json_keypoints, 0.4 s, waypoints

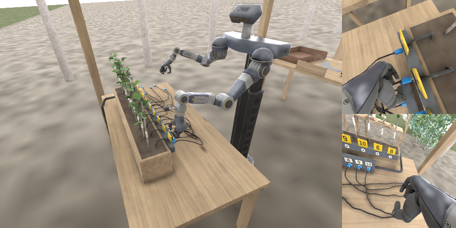R 424 -544 220, 10 28 -96, 94 -35 0, 16, tips 17 25 106, 17 69 107, 7 44 74, -10 40 66, -21 39 60. L 687 204 149, 32 -50 -81, 11 -83 55, 11, tips 17 -29 106, 17 -65 108, 7 -44 73, -10 -40 65, -22 -40 57. Base. Camera 1003 1019 854, -30 -78 -55, -92 39 -5
{"right": {"points": [411.6, -577.2, 334.6, 406.8, -537.7, 220.0, 440.5, -550.2, 219.9], "thumb": [17.1, 25.4, 106.1], "index": [17.2, 68.7, 107.2], "middle": [6.6, 43.9, 74.2], "ring": [-10.1, 39.9, 66.0], "little": [-21.5, 38.7, 59.7]}, "left": {"points": [648.9, 263.6, 246.1, 689.0, 191.2, 157.9, 685.7, 216.6, 140.9], "thumb": [17.2, -28.7, 105.9], "index": [17.5, -65.4, 107.6], "middle": [6.6, -43.6, 73.5], "ring": [-9.6, -40.0, 65.1], "little": [-21.8, -39.6, 56.6]}, "base": [0.0, 0.0, 0.000]}

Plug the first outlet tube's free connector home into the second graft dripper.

{"right": {"points": [411.4, -577.2, 334.7, 406.6, -537.7, 220.1, 440.4, -550.2, 220.0], "thumb": [17.0, 25.2, 106.0], "index": [17.0, 69.4, 107.8], "middle": [6.6, 44.0, 74.2], "ring": [-10.2, 39.8, 66.0], "little": [-21.2, 38.7, 59.6]}, "left": {"points": [648.7, 264.1, 245.9, 688.7, 194.6, 155.7, 686.1, 214.4, 142.5], "thumb": [17.2, -32.7, 105.9], "index": [17.5, -60.1, 107.6], "middle": [6.6, -43.5, 74.2], "ring": [-9.6, -39.9, 66.0], "little": [-20.7, -38.6, 60.0]}}
